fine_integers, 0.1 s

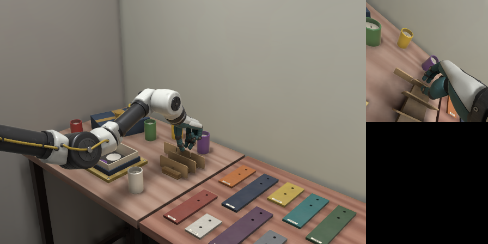R 621 -577 63, -1 0 -100, 89 -46 0, 14, tips 15 33 124, 23 61 125, 6 61 126, -10 40 66, -21 39 59. Base. Camera -662 -854 758, 89 20 -42, 22 -98 0
62124,-57715,6297,26845,16286,-108,1353,1515,3256,12445,2342,6105,12510,600,6114,12558,-985,3986,6584,-2091,3883,5919,0,0,0

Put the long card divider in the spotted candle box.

62381,-57168,4968,26840,16286,20,1340,1513,3263,12464,2391,6062,12554,599,6129,12565,-1072,3999,6626,-2147,3882,5890,-2,-2,3
